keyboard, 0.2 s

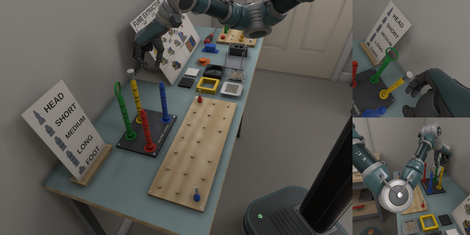R -109 434 701, -1 100 1, -100 -1 -3, 22, tips 14 28 125, 24 66 126, 6 66 125, -10 41 62, -22 39 56. Base. Camera 1487, -5 69 72, 100 7 0

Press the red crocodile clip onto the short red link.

> d32 f28 w11 x1 ring 0 0 1
